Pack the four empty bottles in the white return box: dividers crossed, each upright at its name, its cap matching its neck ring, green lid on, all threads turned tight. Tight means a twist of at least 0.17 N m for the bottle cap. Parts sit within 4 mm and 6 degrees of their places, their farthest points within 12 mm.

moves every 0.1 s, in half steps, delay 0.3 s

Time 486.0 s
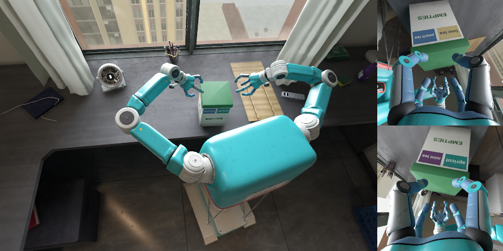C560 R577718434434574512451470419065t500461623i539500623m500539623r461500623e681701433 L520718431562576520441528576065t500539623i539500623m500461623r461500623e446689362

hold
hold
hold
hold
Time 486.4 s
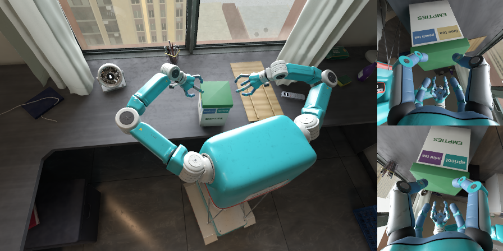C560 R577718434434574512451470419065t500461623i539500623m500539623r461500623e681701433 L520718431562576520441528576065t500539623i539500623m500461623r461500623e446689362

hold
hold
hold
hold
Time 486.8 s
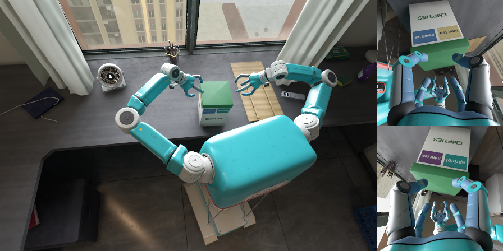C560 R577718434434574512451470419065t500461623i539500623m500539623r461500623e681701433 L520718431562576520441528576065t500539623i539500623m500461623r461500623e446689362

hold
hold
hold
hold
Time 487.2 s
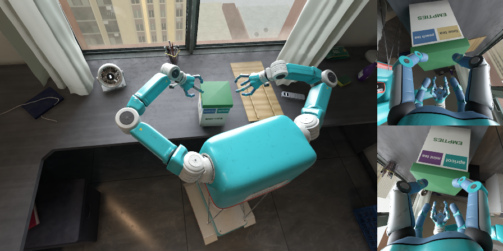C560 R577718434434574512451470419065t500461623i539500623m500539623r461500623e681701433 L520718431562576520441528576065t500539623i539500623m500461623r461500623e446689362

done
